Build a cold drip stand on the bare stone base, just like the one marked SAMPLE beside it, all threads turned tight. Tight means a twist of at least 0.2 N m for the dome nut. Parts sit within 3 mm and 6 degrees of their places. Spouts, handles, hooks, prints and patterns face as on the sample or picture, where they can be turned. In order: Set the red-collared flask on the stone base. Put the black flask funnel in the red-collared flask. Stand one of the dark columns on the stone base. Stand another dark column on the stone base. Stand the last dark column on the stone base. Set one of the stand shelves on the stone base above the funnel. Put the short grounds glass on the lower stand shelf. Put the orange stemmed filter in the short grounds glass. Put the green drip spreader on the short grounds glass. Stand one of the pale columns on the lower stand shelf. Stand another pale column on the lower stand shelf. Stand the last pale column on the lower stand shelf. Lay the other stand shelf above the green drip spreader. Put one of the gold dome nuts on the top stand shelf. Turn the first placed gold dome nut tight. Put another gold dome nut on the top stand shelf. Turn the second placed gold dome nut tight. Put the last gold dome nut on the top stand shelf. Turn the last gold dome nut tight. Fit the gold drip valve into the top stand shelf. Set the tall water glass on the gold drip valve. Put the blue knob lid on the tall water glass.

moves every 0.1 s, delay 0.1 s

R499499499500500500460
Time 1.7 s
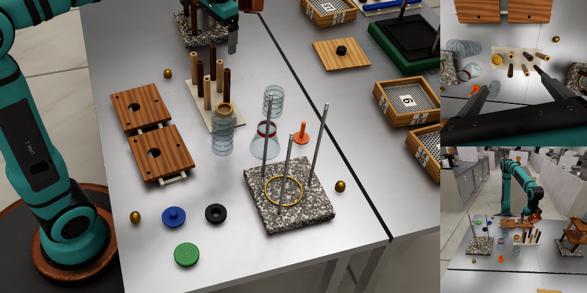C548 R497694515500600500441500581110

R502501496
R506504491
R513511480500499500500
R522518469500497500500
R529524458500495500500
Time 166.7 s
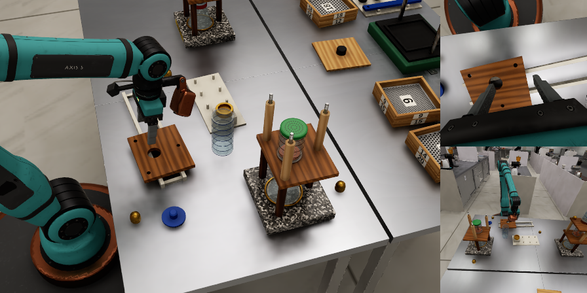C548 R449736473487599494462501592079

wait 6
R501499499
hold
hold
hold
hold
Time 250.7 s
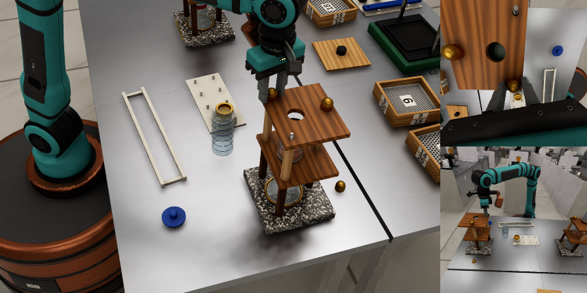C548 R525677442500600500413500450033

R499498500500500500479
R499499500
hold
hold
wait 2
R499499501500522500500
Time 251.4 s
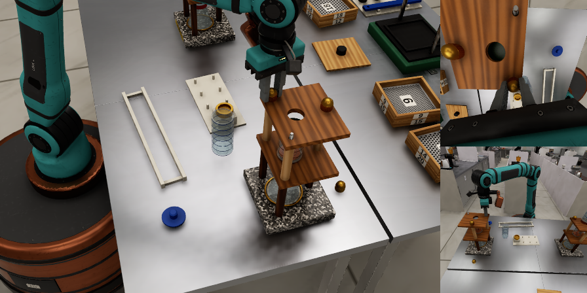C548 R525676442500600500414500450024

R499499501500544500500
R499499501500561500500
R499499500500566499500
R499499500500568499500
R498499500500568499500
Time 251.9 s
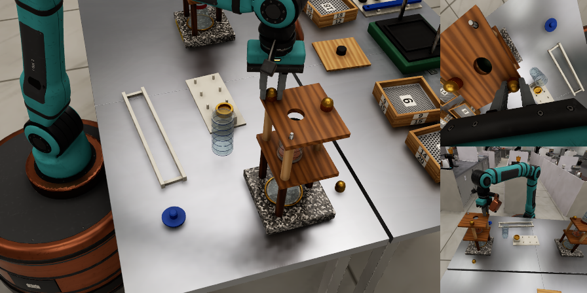C548 R525676442500600500400500503024

R498499500500569499500
R498499500500569499500
R498499501500569500500
R498499501500568500500
R498499501500568500500
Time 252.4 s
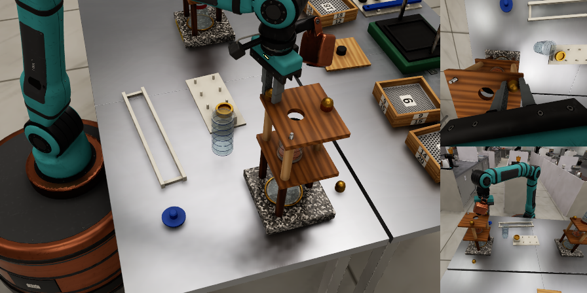C548 R525676442500600500455500590024

R498499501500568500500
R498499501500569500500
R498499501500569500500
R498499501500569500500
R498499501500568500500
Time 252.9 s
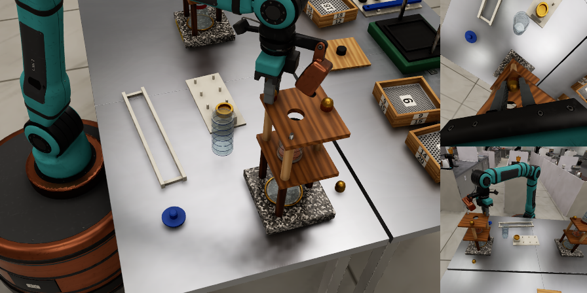C548 R525676442500600500549500587024

R498499501500568500500
R498499501500568500500
R498499502500569500500
R498499502500565500500
R498499502500547500500
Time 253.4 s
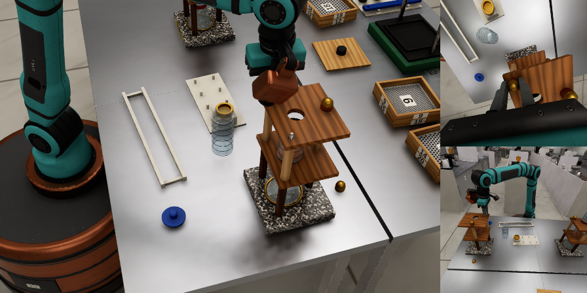C548 R525677441500600500600500509024

R498499502500526500510
hold
hold
hold
R499499499500496500500
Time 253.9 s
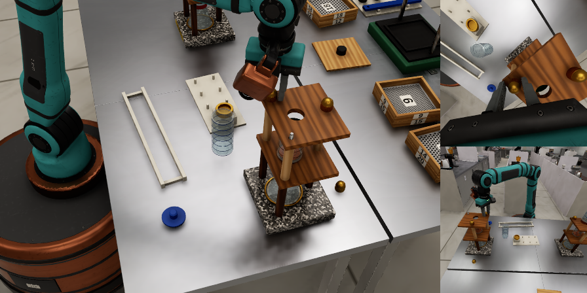C548 R525677442500600500597500477034

R499499500500478500500
R499499500500457500500
R499498500500440500500
R499498500500437500500
R498498500500453500500
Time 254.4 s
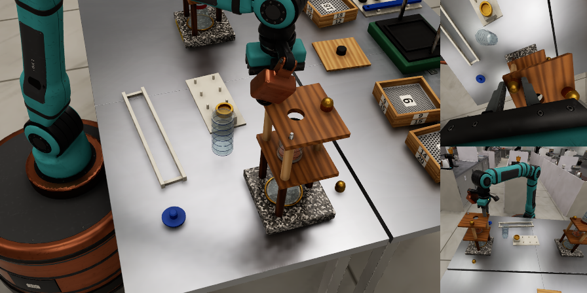C548 R525677442500600500597500523034

hold
hold
hold
hold
R499499500500500500478
hold
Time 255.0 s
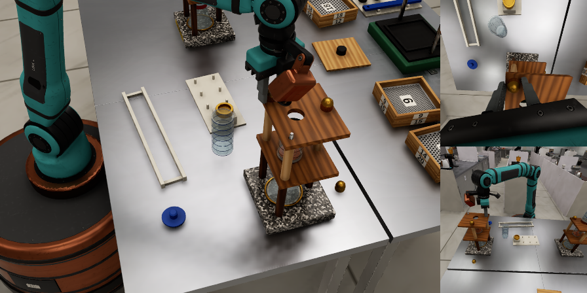C548 R525677442500600500585500552034

hold
hold
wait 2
R499499500500519500500
R499499500500539500500
R499499500500555500500
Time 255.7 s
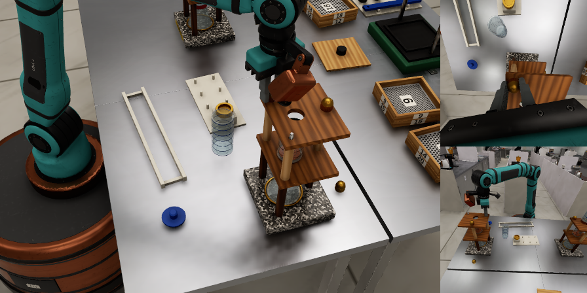C548 R525677442500600500587500550023

R499499500500560500500
R499499500500560499500
R498499501500559499500
R498499501500557500500
R498499501500553500500
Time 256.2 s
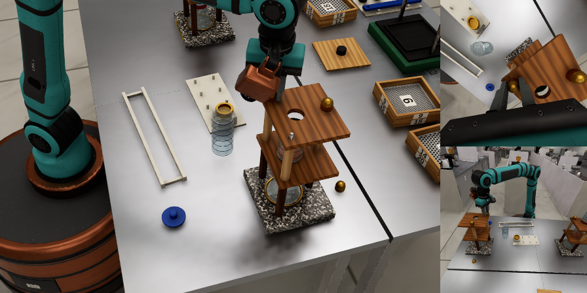C548 R525677442500600500596500473024

R498499500500546500500
R498498500500538500500
R498498500500529500500
R498498500500522500500
R498498501500514500500
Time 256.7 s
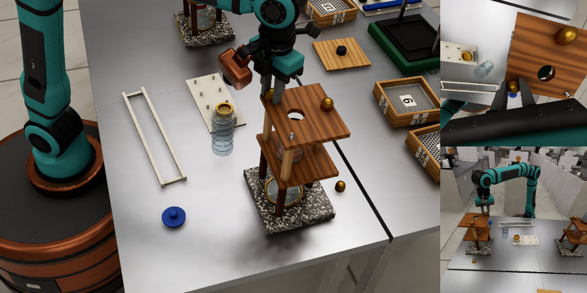C548 R525677442500600500563500422024

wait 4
R498498500500500500500
hold
hold
hold
R498498501500500500513
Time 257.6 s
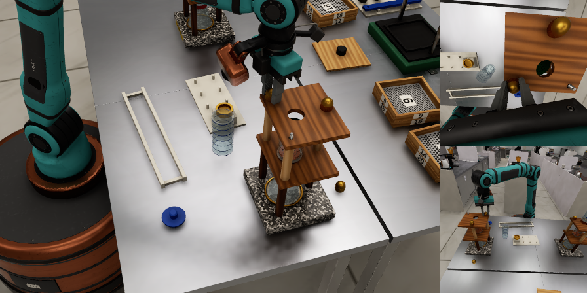C548 R525677442500600500553500415023

hold
hold
R499499500
R499496500
R499489500
R499480500
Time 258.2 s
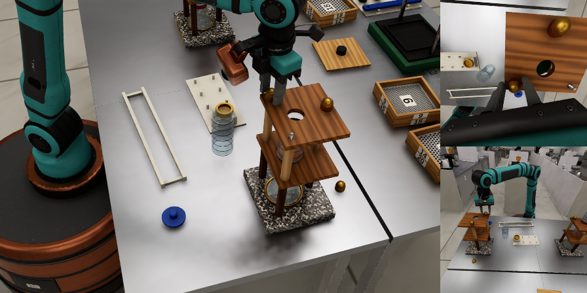C548 R525677442500600500553500415036

R502471500
R509468501500497500508
R523471501501492499500
R533478501501485498500
R537486501502480498500
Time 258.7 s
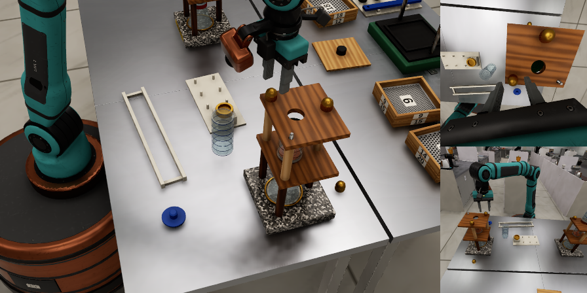C548 R528667442500600500555500417044

R535491501502477498500
R529494501502476498500
R526495500502475498500
R524496500501475498500
R523497501501475499500
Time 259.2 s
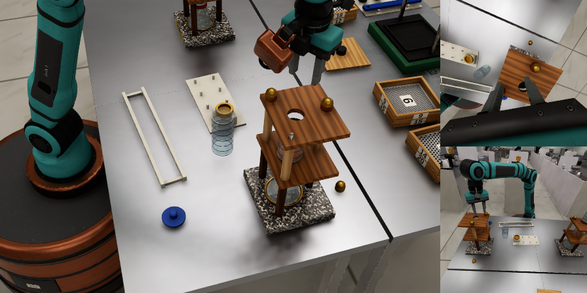C548 R542663442502600503578500438044

R523498501501475499500
R522498501502475499500
R523498501502475499500
R522499501502475499500
R523499501502475499500
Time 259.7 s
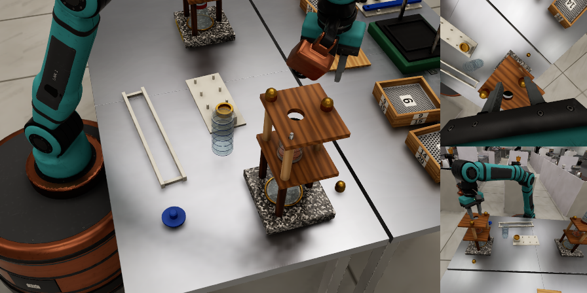C548 R552662442502600506595500470044

R522500501502475499500
R522501501502475500500
R522503501502475500500
R521504501502475500500
R521505500502475500500
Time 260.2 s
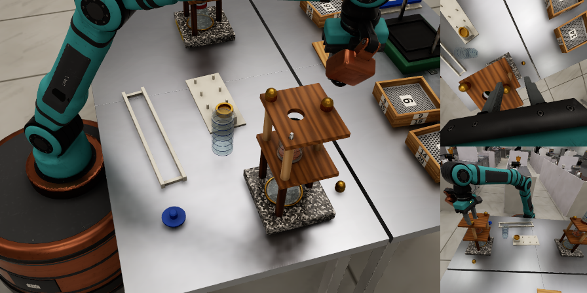C548 R562663443499600509600500505044

R520506500502475500500
R520508500502475500500
R519511501502475501500
R517512501502475501500
R516514501502475501500
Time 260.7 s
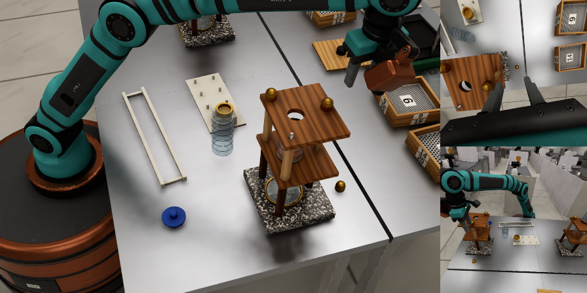C548 R571666442495599510592500540044

R514515500502475501500
R513517500501475501500
R511518500501476501500
R510519500501476501500
R508520500502475501500
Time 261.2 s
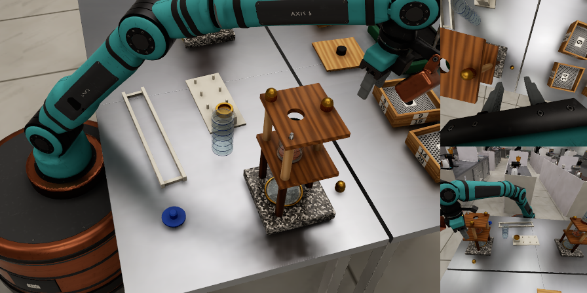C548 R577673442490599510574500567044

R507520500501475501500
R505521500501475502500
R504522499501475502500
R504522499501475502500
R503522499501475502500
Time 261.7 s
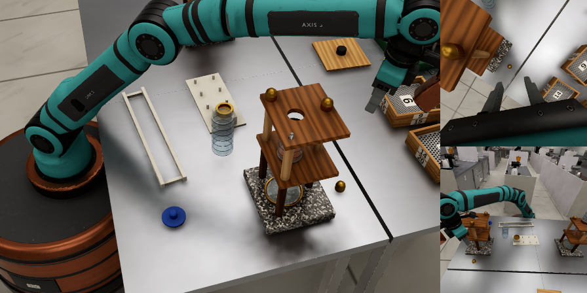C548 R581683442484599507543500590044

R501522500500475502500
R500522500500475502500
R499522499500475501500
R499522499500475501500
R499522498500475502500
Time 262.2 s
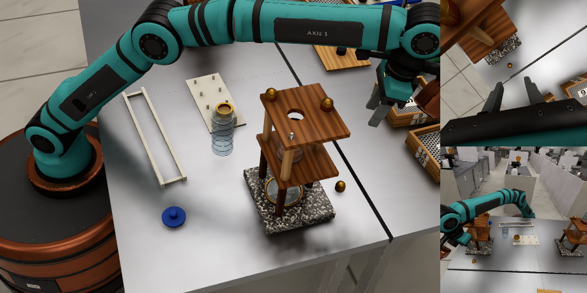C548 R582692442480598501508500600044

R499522499500475502500
R499523498500475502500
R498522499500475502500
R498522499499475502500
R499522499499475502500
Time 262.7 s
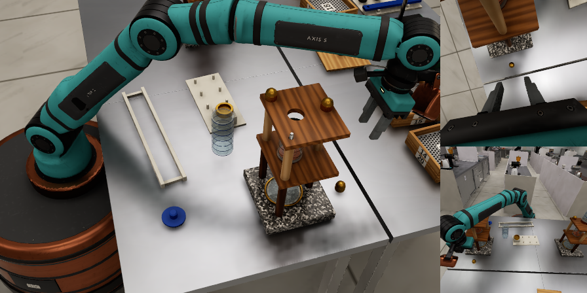C548 R582702441478597494472500596044

R499522499498476502500
R499522498498476503500
R498522498497476503500
R499522498497475504500
R499521498496475504500
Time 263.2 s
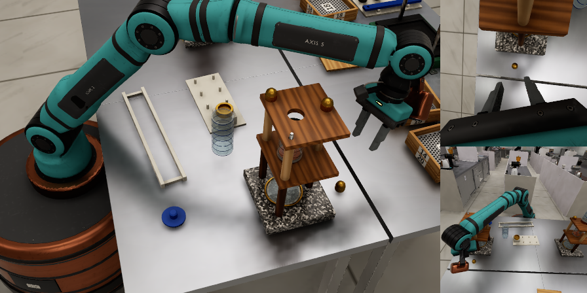C548 R582712441478596484441500581044

R499520498495476504500
R499521497494476504500
R498521497493477504500
R498523496492477504500
R496525496492477504500
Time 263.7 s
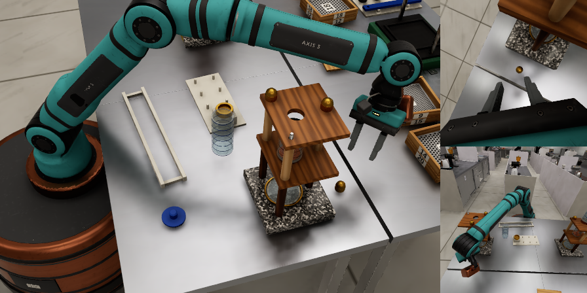C548 R582722439480593470417500556044

R492526495491478504500
R485526494492481503500
R480524494493486502500
R479517494496491501500
R483511495
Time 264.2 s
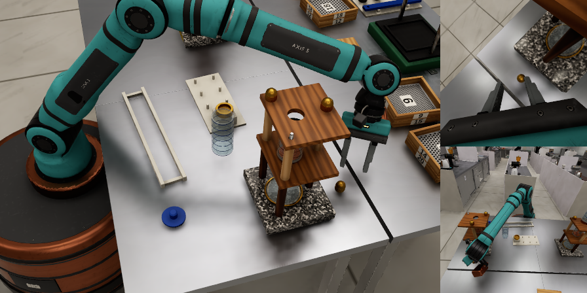C548 R579733437486588454405500530044

R489505497499498500500
hold
hold
hold
hold
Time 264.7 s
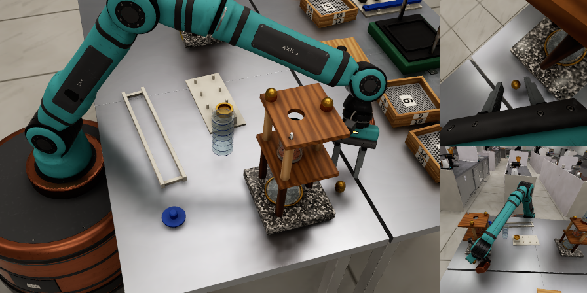C548 R575736436488587452403500526044

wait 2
R499503500
R499509500
R499518500
R499524500500501501500
R499525500
R499523500
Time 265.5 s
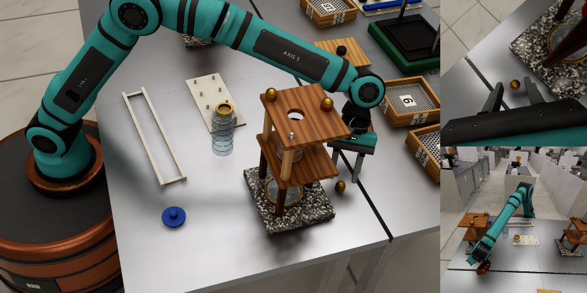C548 R575742436487587452403500526044

R499517500
R499512500
R499506500
hold
hold
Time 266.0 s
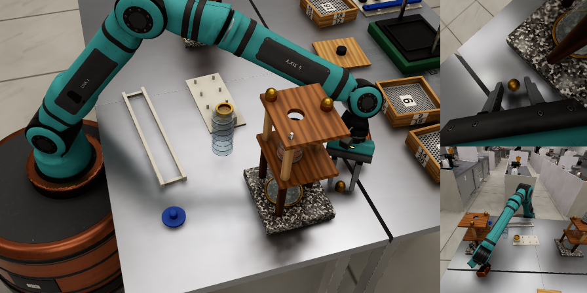C548 R575749436486587452404499526044

hold
hold
R499499500500500499469
hold
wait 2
R499494500
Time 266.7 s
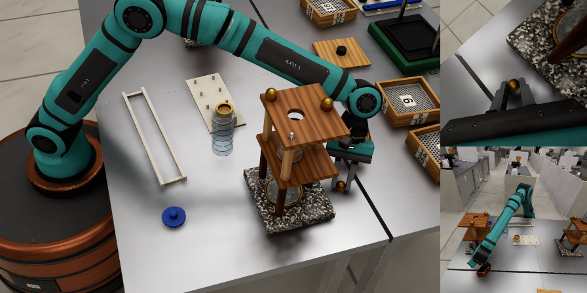C548 R575749436487587452404500526024

R500488501
R506481502
R516477505500499500500
R522471506500498500500
R522461506500497500500
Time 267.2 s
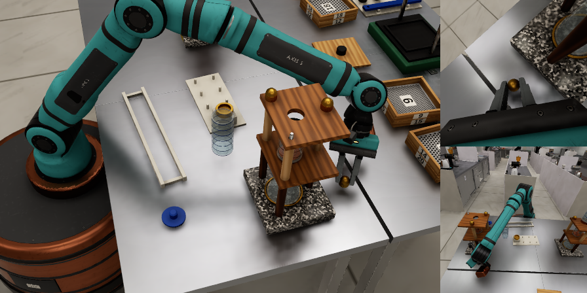C548 R578744437487587452403500526024

R516447504499495500500
R509435502500494500500
R503429501500493500500
R501427500500493500500
R499427500500493500500
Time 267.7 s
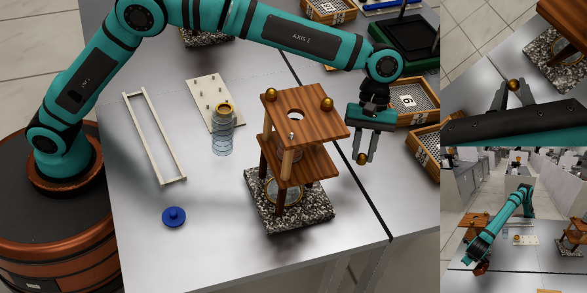C548 R583725438490587451402500520024

R497427499499493500500
R493427497499493499500
R489427494499493499500
R483429491500493500500
R477432488500493500500
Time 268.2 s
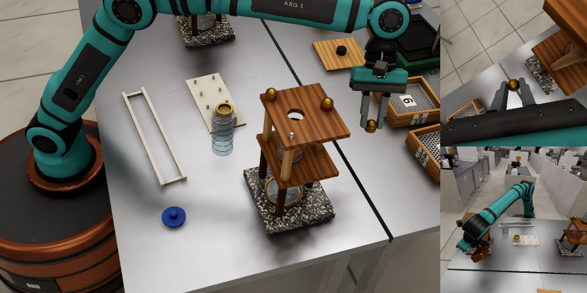C548 R582693437496587450400500508024

R469436485500493500500
R462442481500494500500
R455449478500495500500
R448458474
R443466471
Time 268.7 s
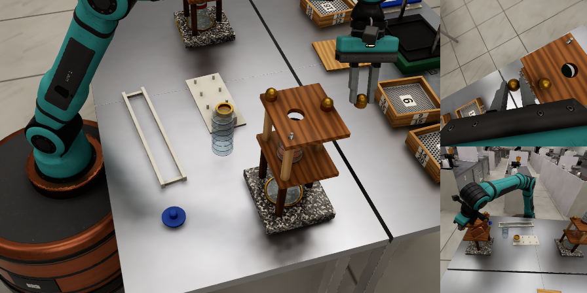C548 R568669430500587450400500500024

R439473470
R438481469
R438489469
R444499472
R453511477
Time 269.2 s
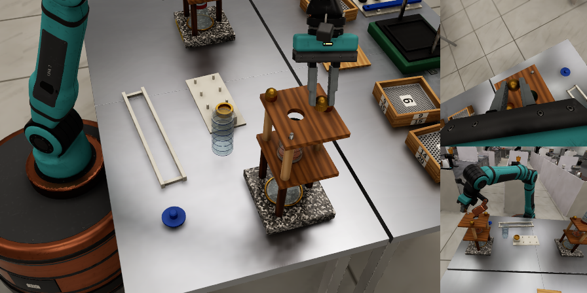C548 R544660417501587450400500499024

R468519485
R481521492
R491515497
R496508499
hold
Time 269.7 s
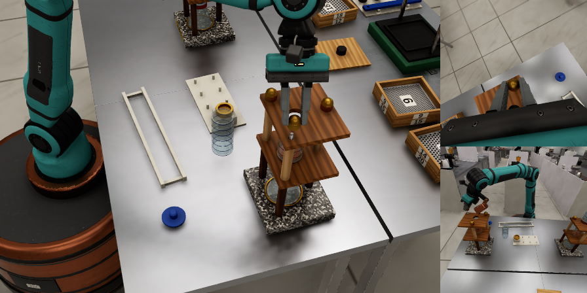C548 R533667412500587450400500499024

hold
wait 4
R499500500
R499502500
R499504500
R498505500
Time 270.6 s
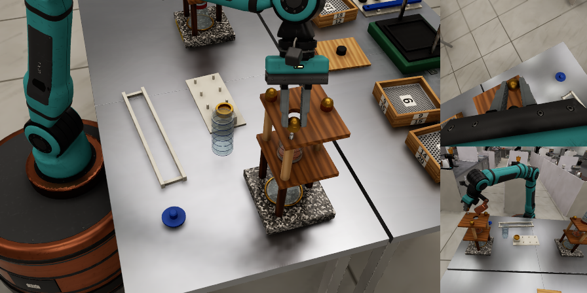C548 R533668412500587450400500499024

R498505500
R498505500
R499505500
R499505500
R499505500
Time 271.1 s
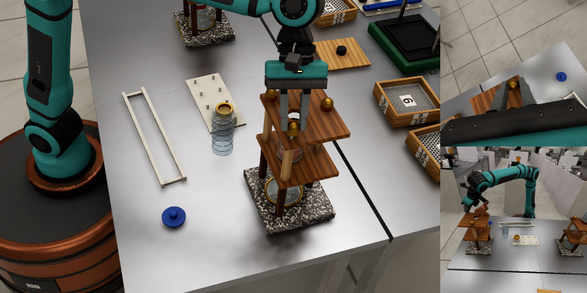C548 R533671412500587450400500499024

R498506500
R498506501
R498506500
R499503501
R499501500
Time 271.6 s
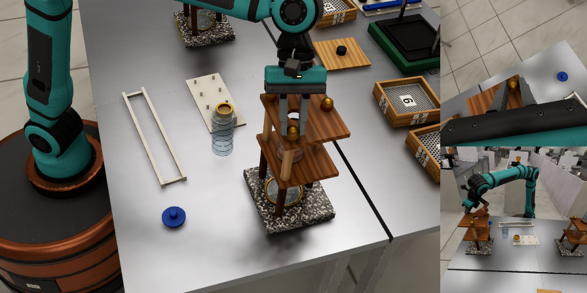C548 R533674412500587450400500499024

R499501500
hold
hold
R499498500
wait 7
R498498500500500500510
hold
hold
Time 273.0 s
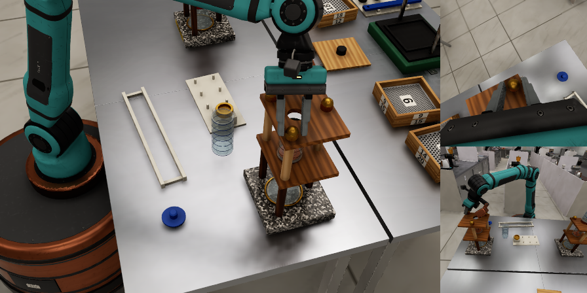C548 R533674412500587450400500499034

hold
R499499501
R499500500502500500500
R499502500505500499500
R499502500511500499500
R499501501515500500500
R499500501519499500500
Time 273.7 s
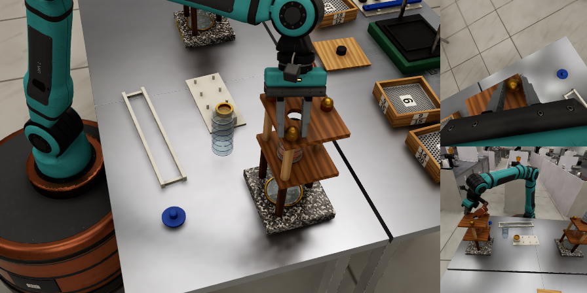C548 R533675412501590456400500499034

R499500501522499500500
R499500502523500500500
R498499502522500500500
R499500503520500501500
R498498502516500500500
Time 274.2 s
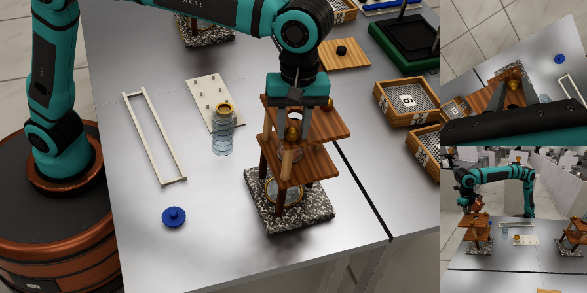C548 R533676412501599485400500499034

R499499501512500500500
R499499500508500500500
R498498500505500500500
hold
hold
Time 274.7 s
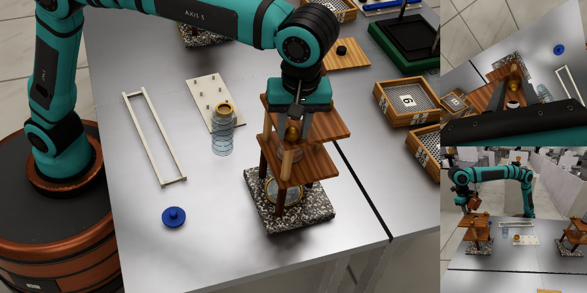C548 R533676413500600500400500499034

hold
R499499500500500500478
hold
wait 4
R499500500
R499500500500514500500
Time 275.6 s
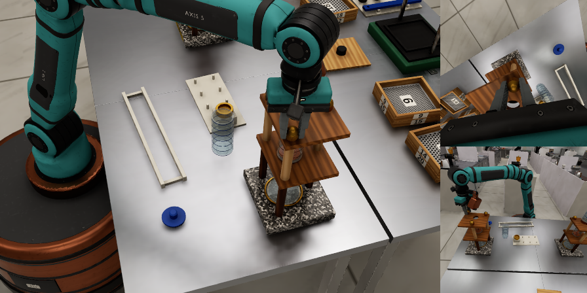C548 R533675413500600500400500499024

R499500500500535500500
R499500500500554500500
R499500500500564500500
R499500500500568500500
R499500500500569500500
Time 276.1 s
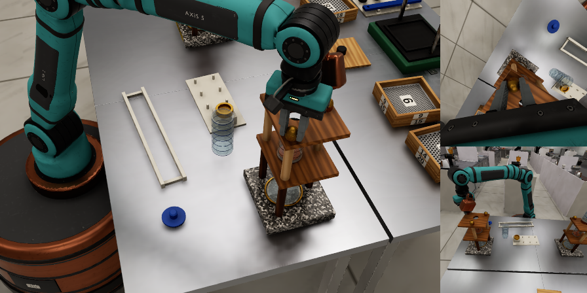C548 R533676413500600500411500545024

R499500500500569500500
R499500500500569500500
R499500500500569500500
R499500500500569500500
R499500500500569500500
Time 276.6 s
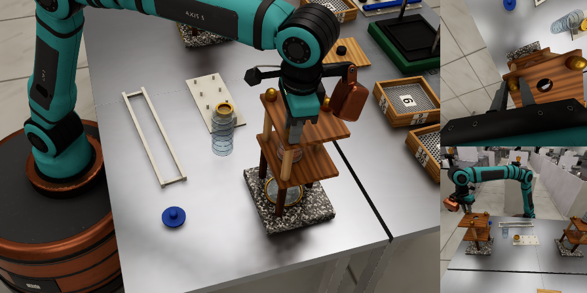C548 R533676413500600500496500600024

R499500500500569500500
R499500500500569500500
R499500500500569499500
R499500500500569499500
R499500500500569500500
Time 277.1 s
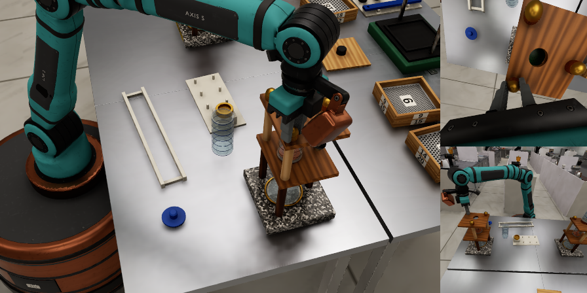C548 R533676413500600500580500560024

R499500500500569500500
R499500500500569500500
R499500500500569500500
R499500500500569500500
R499500500500569500500
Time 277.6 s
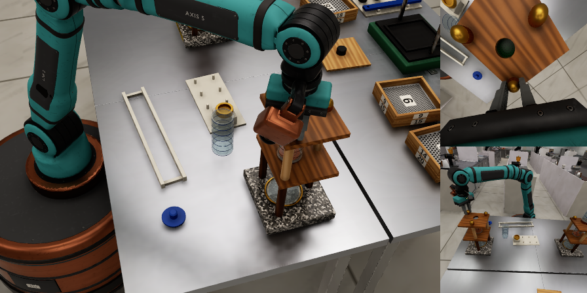C548 R533676413500600500595500467024

R499500500500569499500
R499500500500569499500
R499500500500569500500
R499500500500569500500
R499500500500569500500
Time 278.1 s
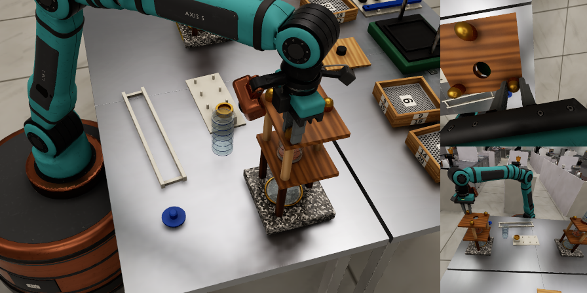C548 R533676413500600500526500404024

R499500500500556500500
R499500500500535500510
R499500500500516500509
hold
R498498501500487499500
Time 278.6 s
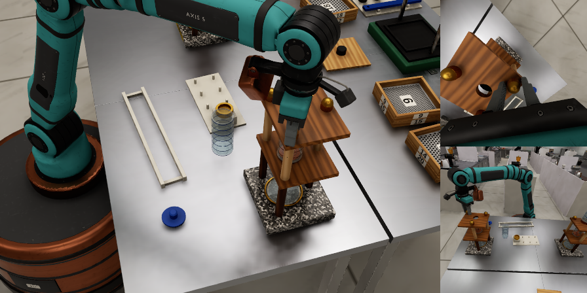C548 R533676413500600500468500405033

R498498501500463499500
R498498500500442500500
R499498500500431500500
R499499500499427500500
R499499500499426500500
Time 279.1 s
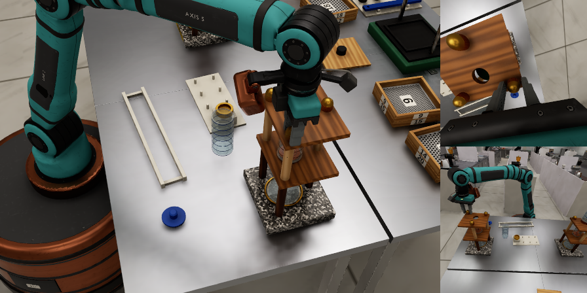C548 R533676413500600500528500404033

R498498501499426500500
R498498501500426500500
R499498500500427500500
R499499500500427500500
R499499500500427500500
